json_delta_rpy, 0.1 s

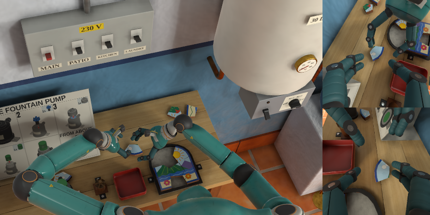R 460 190 63, -4 68 -73, 97 20 13, 71, tips 0 -44 145, 12 43 146, -12 44 146. L 449 251 113, 34 -45 -82, -84 -54 -5, 56, tips 0 37 146, 12 -36 147, -12 -37 147. Base. Camera -480 273 1811, 54 -9 -84, -5 -100 7

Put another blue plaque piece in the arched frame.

{"right": {"position": {"x": 2.2, "y": 3.9, "z": -6.7}, "rotation": {"roll": 0.2, "pitch": -0.1, "yaw": 0.2}}, "left": {"position": {"x": -5.8, "y": 10.0, "z": 0.3}, "rotation": {"roll": -1.3, "pitch": -0.8, "yaw": 6.1}}}
